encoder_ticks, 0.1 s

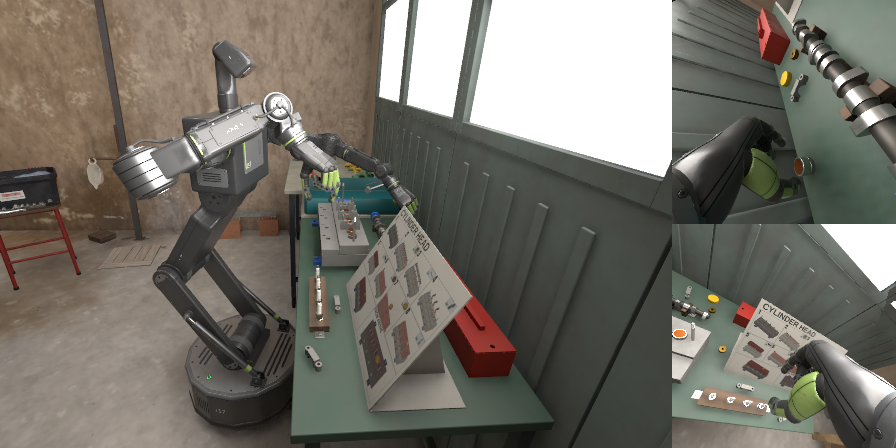R joints 101 81 -74 124 82 -84 43, 414 -329 1134, -1 0 -100, 100 1 -1, 25, tips 15 19 124, 16 74 126, 6 43 74, -10 40 66, -22 39 59. L joints 71 41 -87 67 88 -29 -51, 669 234 877, 46 19 -87, -44 90 -4, 34, tips 15 -13 124, 15 -80 125, 6 -43 74, -10 -40 66, -21 -39 59. Torso joints 444. Base. Camera 584 -1088 1403, -15 90 -40, 98 18 3
3198,2965,1205,3460,2976,1088,2534,25,15,19,124,16,74,126,6,43,74,-10,40,66,-22,39,59,2861,2512,1061,2813,3045,1723,1462,34,15,-13,124,15,-80,125,6,-43,74,-10,-40,66,-21,-39,59,444,0,0,2048

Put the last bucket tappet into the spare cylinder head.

3198,2965,1205,3459,2976,1088,2534,25,15,19,124,15,75,126,6,44,74,-10,40,66,-21,39,59,2858,2512,1064,2812,3047,1728,1453,34,15,-13,124,15,-80,125,6,-43,74,-10,-40,66,-21,-39,59,444,0,0,2048
